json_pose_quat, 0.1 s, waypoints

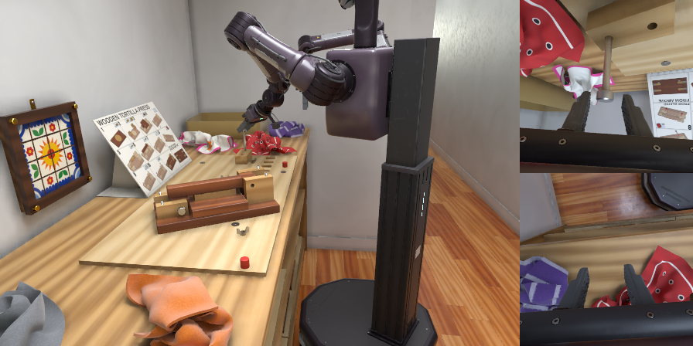R 495 -334 1009, 0 0 -100, -48 88 0, 44. L 556 43 964, 77 0 -64, 0 100 0, 40. Base. Camera -473 1155 1279, 62 -72 -32, -77 -64 -4
{"right": {"position": [0.495, -0.334, 1.009], "rotation": [0.001, -0.246, 0.969, -0.001], "gripper": 0.044}, "left": {"position": [0.556, 0.043, 0.964], "rotation": [0.423, 0.000, 0.906, 0.002], "gripper": 0.040}, "base": [0.000, 0.000, 0.000]}

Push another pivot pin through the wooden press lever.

{"right": {"rotation": [0.001, -0.248, 0.969, -0.001]}, "left": {"position": [0.557, 0.043, 0.965], "rotation": [0.421, -0.004, 0.907, 0.000], "gripper": 0.000}}
